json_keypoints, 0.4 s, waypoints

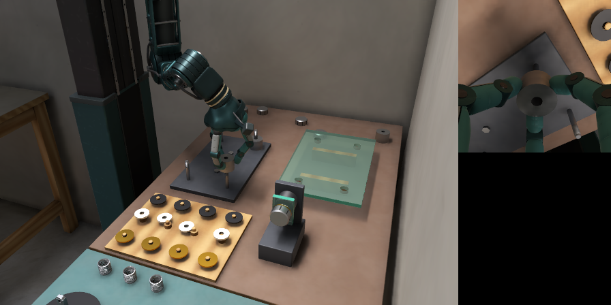R 278 -123 97, -1 0 -100, -92 -40 0, 32, tips 0 -23 152, 22 13 152, -21 12 152. Base. Camera 605 -918 619, -32 80 -51, 93 36 -3
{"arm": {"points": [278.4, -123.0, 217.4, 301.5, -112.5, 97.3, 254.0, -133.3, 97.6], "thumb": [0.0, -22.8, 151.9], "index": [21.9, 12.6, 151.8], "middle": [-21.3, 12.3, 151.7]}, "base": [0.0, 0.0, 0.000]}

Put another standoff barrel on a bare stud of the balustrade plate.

{"arm": {"points": [278.2, -122.5, 199.2, 294.8, -115.1, 79.1, 260.8, -129.9, 79.3], "thumb": [0.0, -6.1, 144.1], "index": [-0.1, 2.6, 140.8], "middle": [0.7, 5.3, 140.7]}, "base": [0.2, 0.0, 0.000]}
